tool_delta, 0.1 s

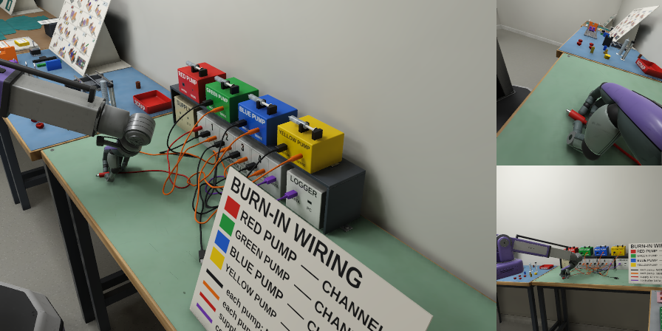R -404 735 1176, -34 93 -16, -42 1 91, 0, tips 19 34 104, 19 59 104, 7 37 87, -8 32 78, -18 32 71. Base. Camera 1530, 0 51 86, 100 1 0

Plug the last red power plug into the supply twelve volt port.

R499500504500500500501t500504498i501496498m500498496r500499496l501500497 B500500500
